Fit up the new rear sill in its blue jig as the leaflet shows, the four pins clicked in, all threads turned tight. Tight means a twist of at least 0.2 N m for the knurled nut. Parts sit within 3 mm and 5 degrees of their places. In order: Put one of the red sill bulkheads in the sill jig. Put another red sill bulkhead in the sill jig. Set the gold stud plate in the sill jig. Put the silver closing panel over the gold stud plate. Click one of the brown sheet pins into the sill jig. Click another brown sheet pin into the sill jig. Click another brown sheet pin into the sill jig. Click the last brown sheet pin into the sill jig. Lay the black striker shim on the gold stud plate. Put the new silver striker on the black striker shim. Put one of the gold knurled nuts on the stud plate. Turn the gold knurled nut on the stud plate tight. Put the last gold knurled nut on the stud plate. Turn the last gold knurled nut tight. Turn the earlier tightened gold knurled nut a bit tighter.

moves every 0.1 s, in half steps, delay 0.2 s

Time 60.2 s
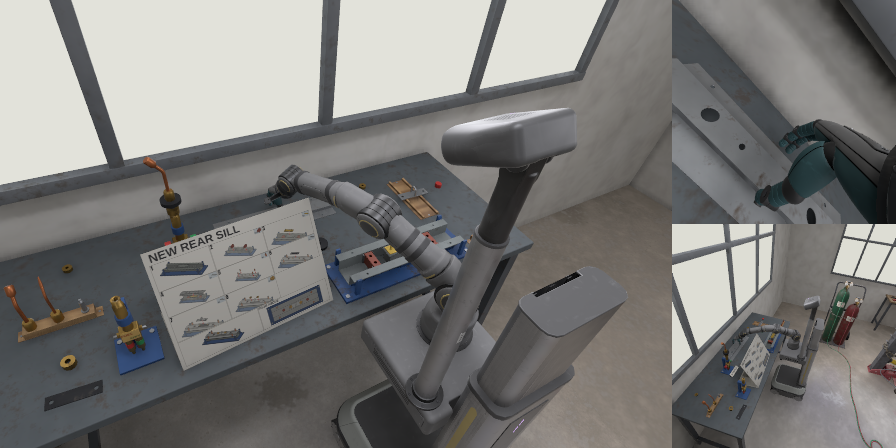C542 R468728512501600500454501589060t513503605i520575606m506575605e539666438

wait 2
R502500501
R503504504
R503508504502502501500
R503512504
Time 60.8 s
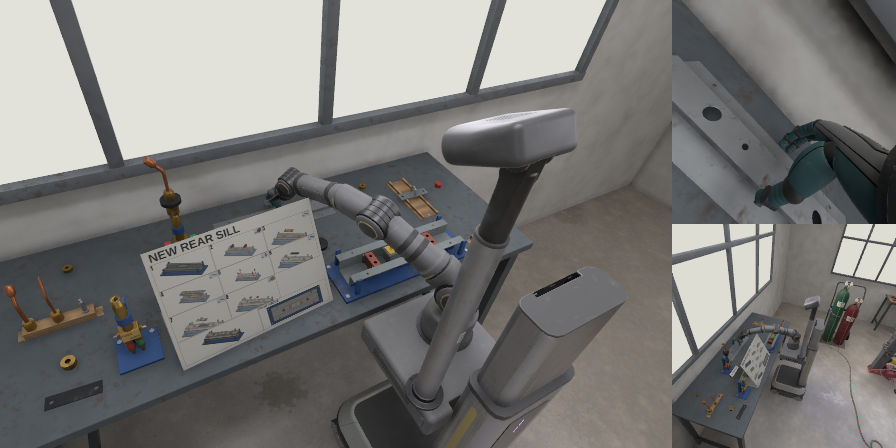C542 R468730512500600500453500589060t513503605i520575606m506575605e539667438

R503512504
R503512504
R503512504
R503512504
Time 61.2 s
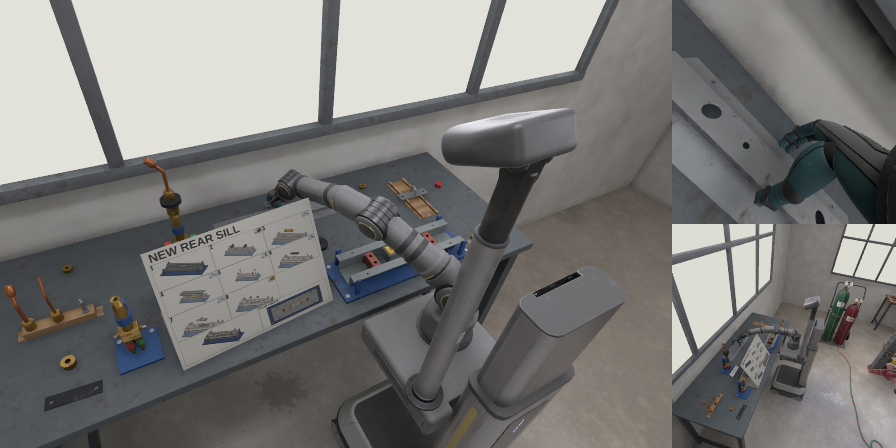C542 R468732513500600501454500589060t513503605i520575606m506575605e538668438

R502512501
R502512501
R502510501
R502510501
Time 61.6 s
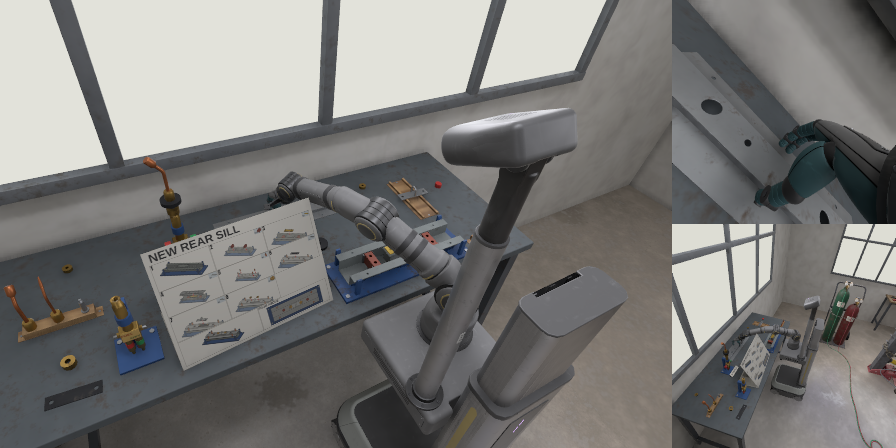C542 R468734513500600501454500589060t513503605i520575606m506575605e538669438

R502508501
R502506501
R502504501
R502504501
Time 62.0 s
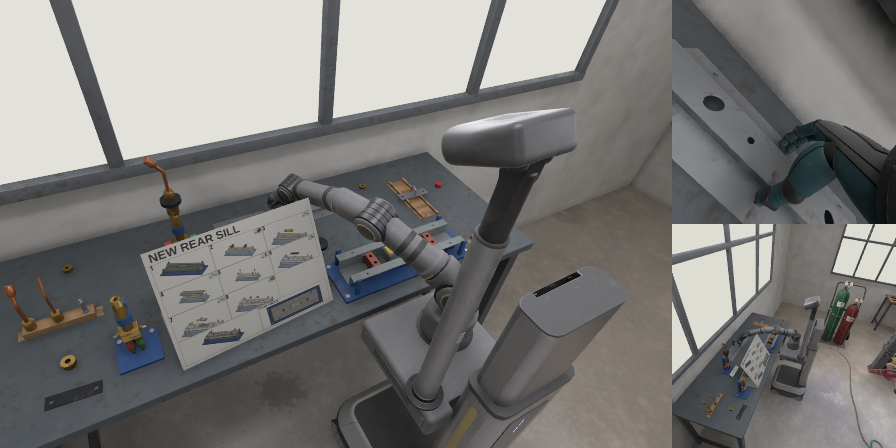C542 R468735513500600501454500589060t513503605i520575606m506575605e538669439

R502506501
hold
R500506500
R502500501t500505500i499499500m500497500
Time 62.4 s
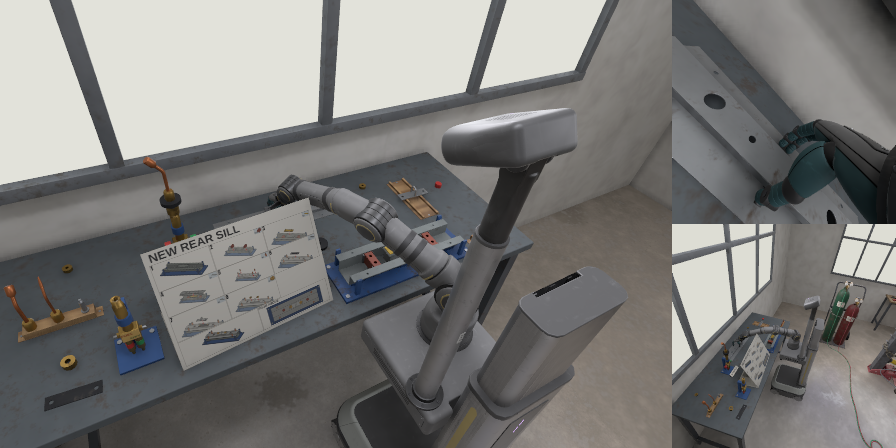C542 R468736513500600501454499589060t513503605i520575606m506575605e537670439

Rt500513500i499496500m500494500
Rt501520499i499492500m500490499
Rt501519498i500491500
Rt501518497i500490499m500490498
Rt501518496i500490498m500489498
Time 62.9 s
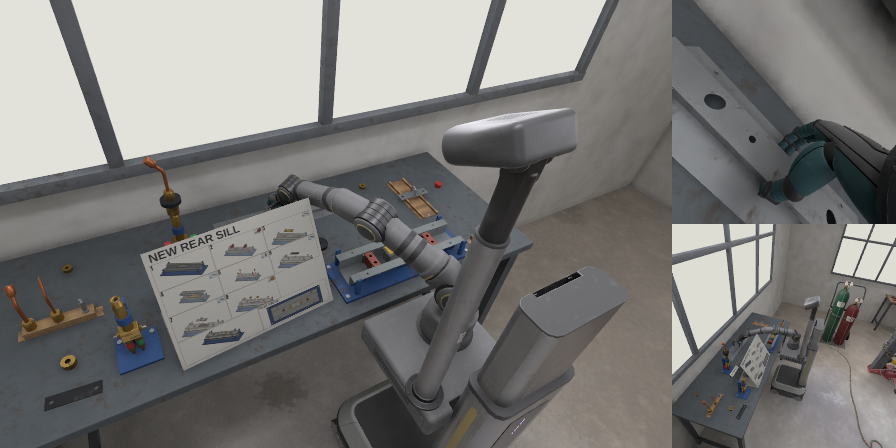C542 R468736513500600500454500589045t513512605i519570606m506568605e538670439

hold
Rt502528492i499485497m499483496
R500500500t503537486i498481496m499479494
Rt503538486
Rt504539485i498480496m499478493
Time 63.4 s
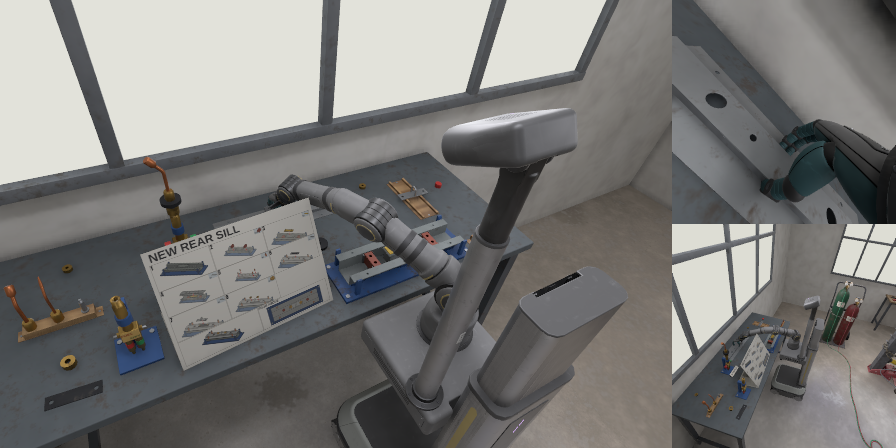C542 R468736513500600500454500589039t513514604i520567605m506566605e538670439

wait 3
R509482500
R518464500
R541448499
R563436496501500503500
R582430493
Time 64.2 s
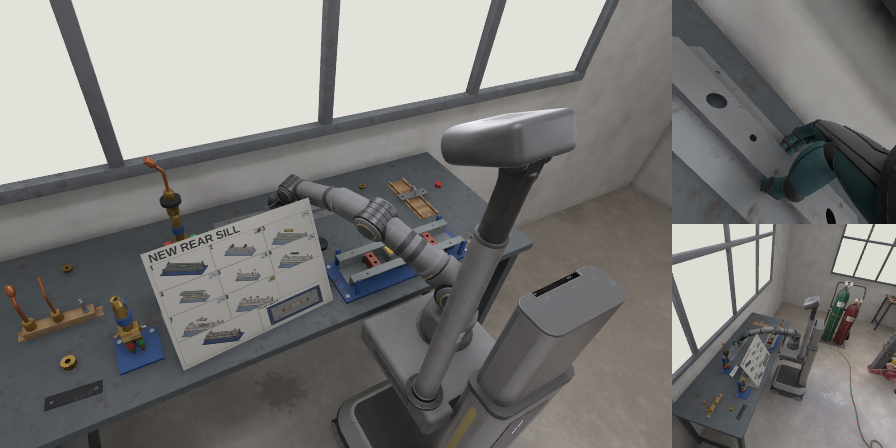C542 R469736513501600500454500589039t513514605i519566605m506566605e538669438

R592432491
R595432490
R597436491
R597438491
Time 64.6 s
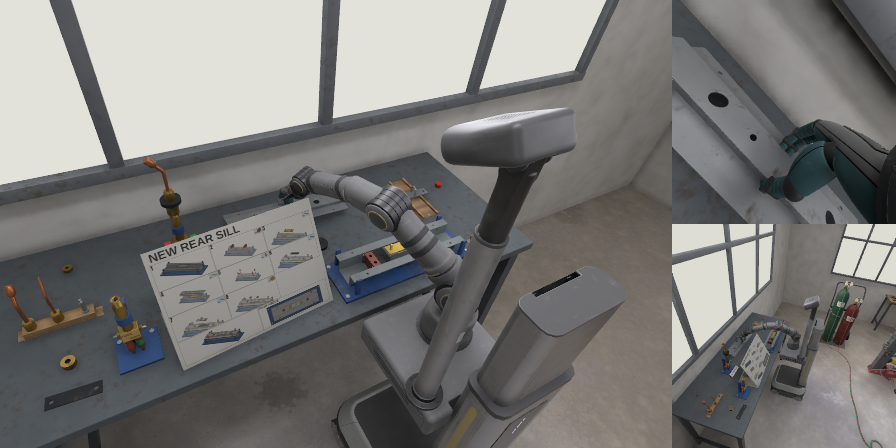C542 R479726512499600501454499589039t514514605i519566605m505566605e545656435

R597440491498500499500t502539484
R594440492
R590442492
R580448493
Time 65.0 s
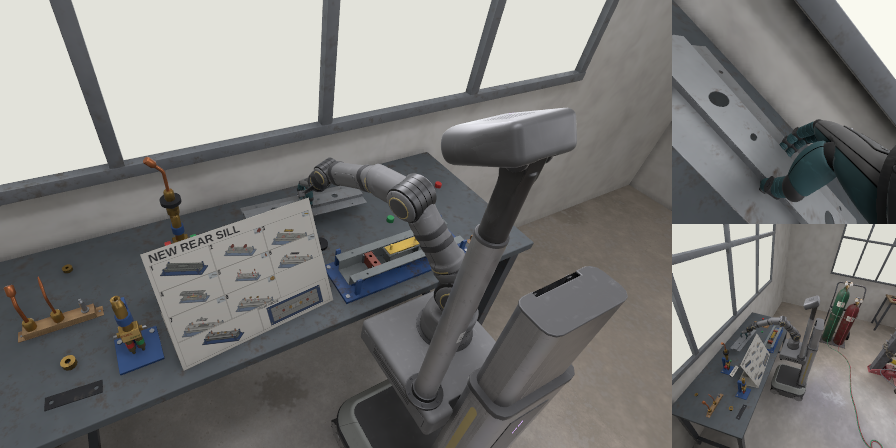C542 R494717511499600501454499589039t514514605i519566605m505566605e555644431

R568454494
R547468497
hold
hold
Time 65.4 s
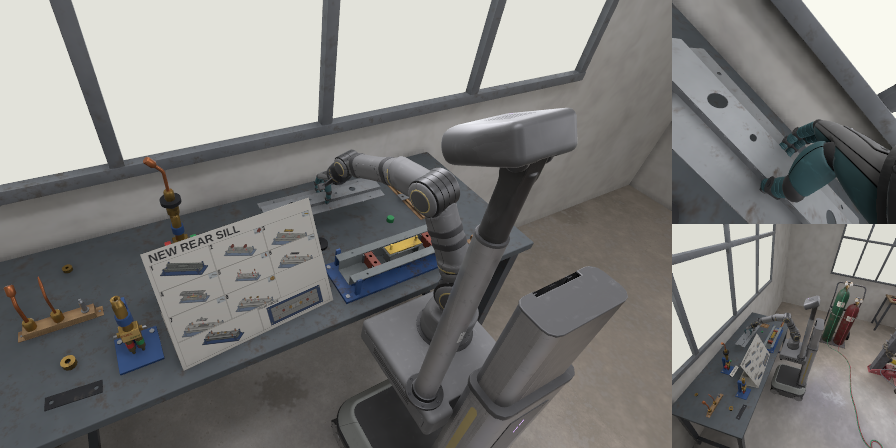C542 R508710510499600500454500589039t514514605i519566605m505566605e565637427

hold
hold
B497499500
B490495500
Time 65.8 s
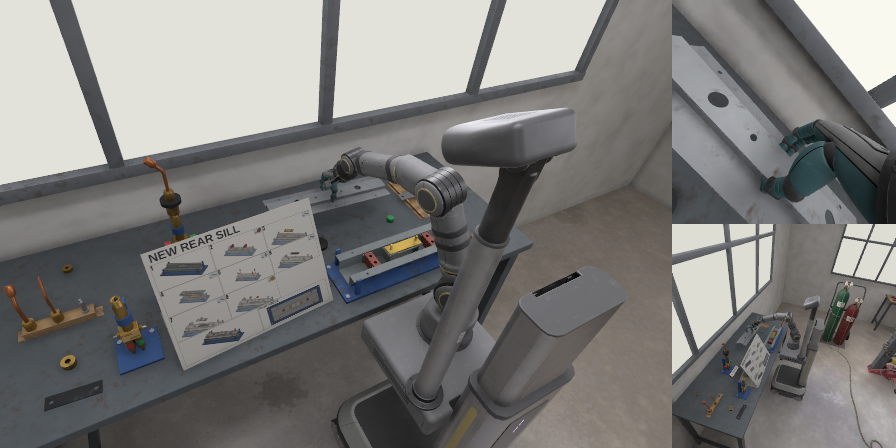C542 R511708510500600500454500589039t514514605i519566605m505566605e567636426

Rt501539484m499478492 B479489500
B468482501
B458477501
B450473501
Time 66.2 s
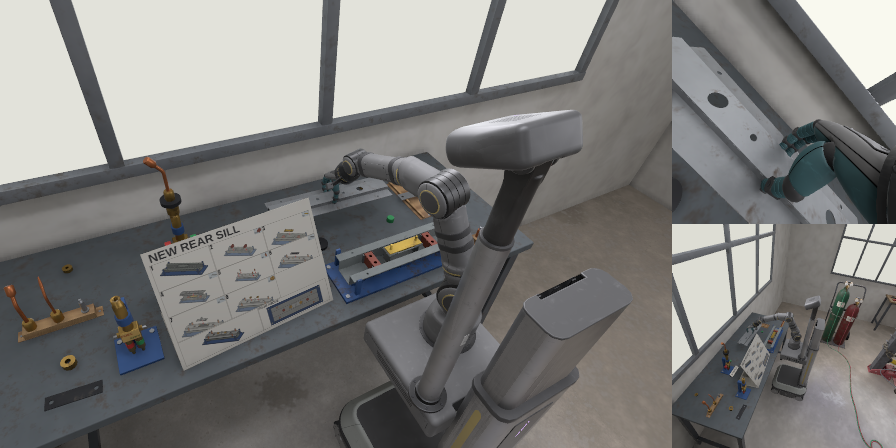C542 R513708507500600500454500589039t514514605i519566605m505566605e571636424

B443471501
B440469501
B439468501
B441468501
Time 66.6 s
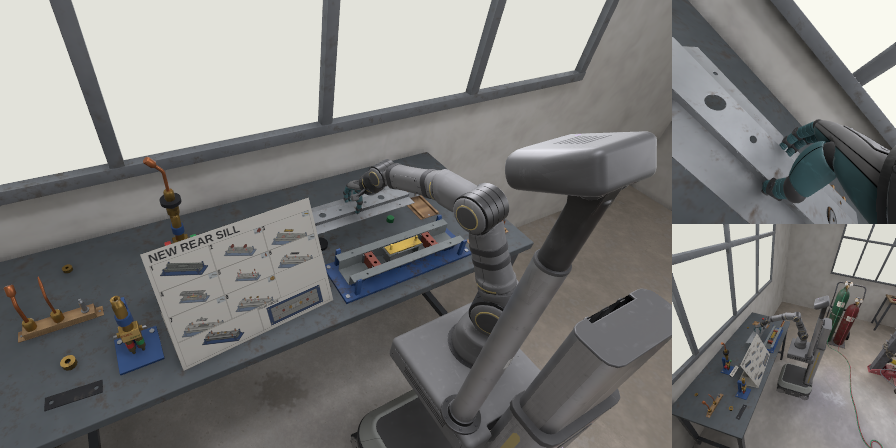C542 R532708495500600500454500589039t511514604i519566605m505566605e589636411

B444470501
B449473501
Rt505539485 B457478501
B467483501
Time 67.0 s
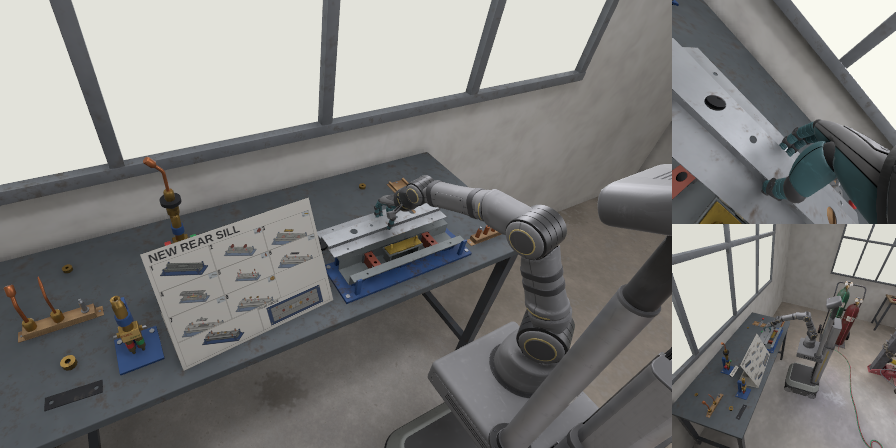C542 R554708479500600500454500589039t511514604i519566605m505566605e612636396

B478488500
B489494500
hold
hold
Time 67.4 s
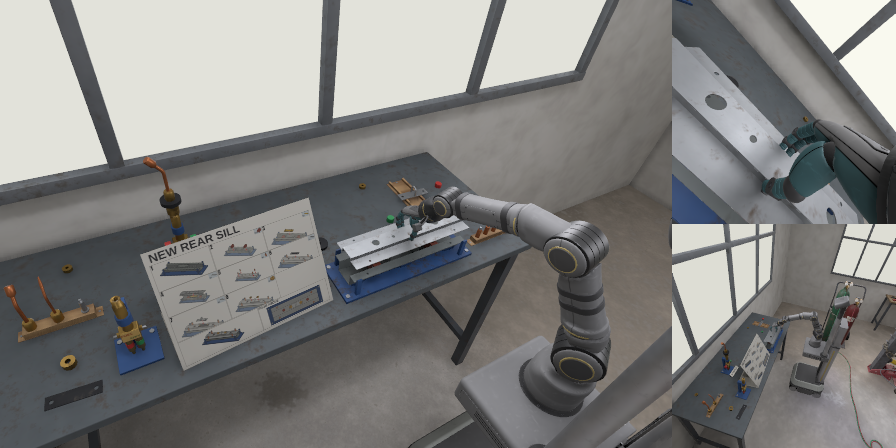C542 R568708469499600500454500589039t512514605i519566605m505566605e625636386

hold
hold
R502510505
R500524509
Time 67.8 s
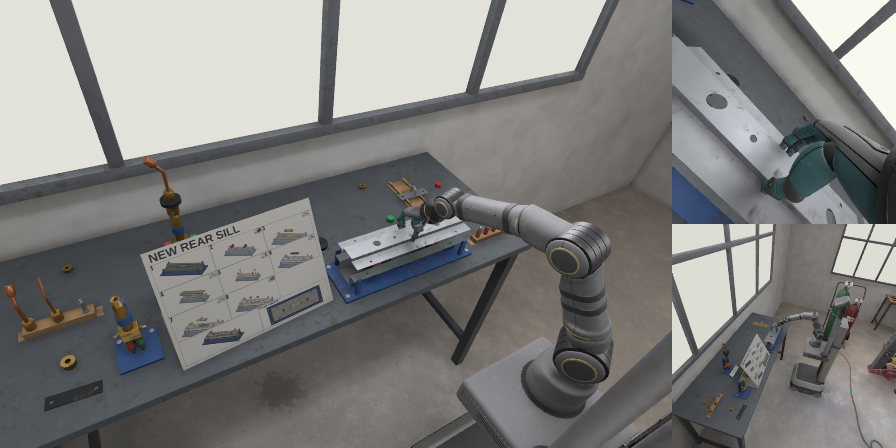C542 R568708469500600500454500589039t512514605i519566605m505566605e626636386

R500534509
R499528506
R501516503
R502506501
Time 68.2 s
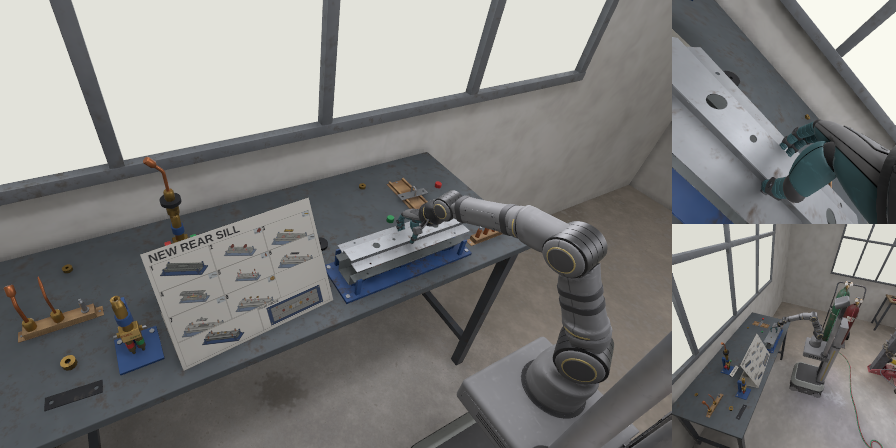C542 R568711470500600500453500588039t512514605i519566605m505566605e624637387

hold
hold
hold
hold
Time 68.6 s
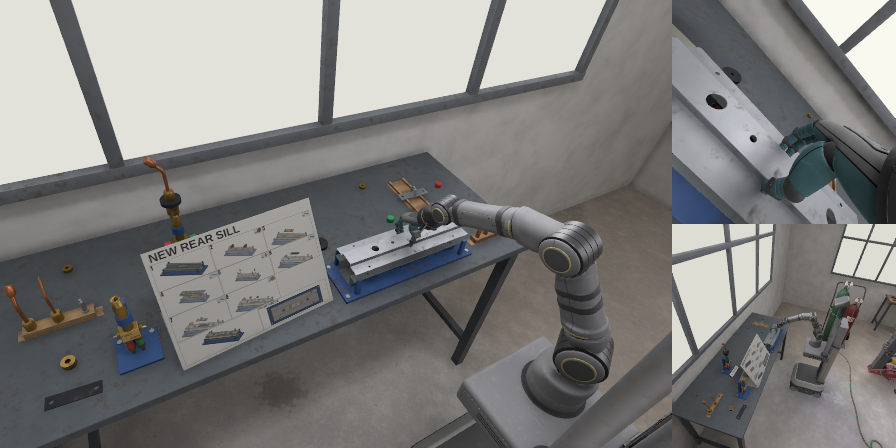C542 R568714470500600500453500589039t512514605i519566605m505566605e623638388

R502494501
R500496500
R498500499
R498506499
R501508498
R503510499
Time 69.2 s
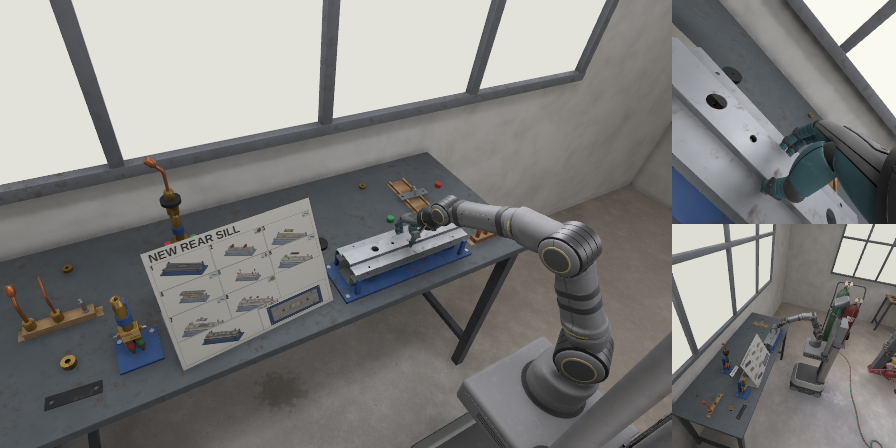C542 R568715470500600500454500589039t512514605i519566605m505566605e623638388

R502508501
R502508501
R502508501
hold
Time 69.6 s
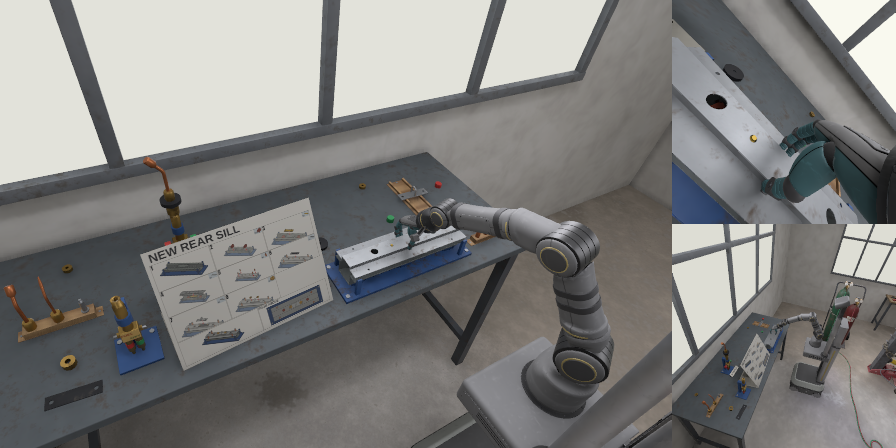C542 R568718470500600500454500589039t512514605i519566605m505566605e623639389

R501502498
R500500500
R501500498
R502500501
